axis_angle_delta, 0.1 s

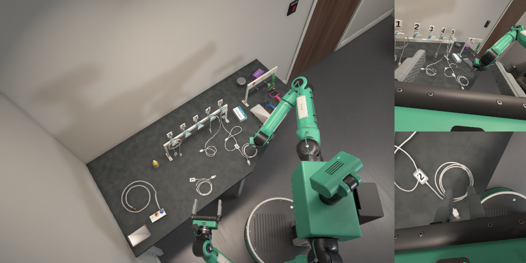R 282 -463 935, 2 -29 -96, -100 -3 -1, 24. L 571 16 1268, -7 -99 -7, -96 5 26, 110. Camera 524 325 2578, 8 -47 -88, -100 -6 -6

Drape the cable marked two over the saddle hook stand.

right position: -2.1 0.8 -3.1; rotation: 0.69 0.01 -0.73 5.4
left position: 0.0 0.0 0.0; rotation: -0.81 -0.57 0.11 0.1
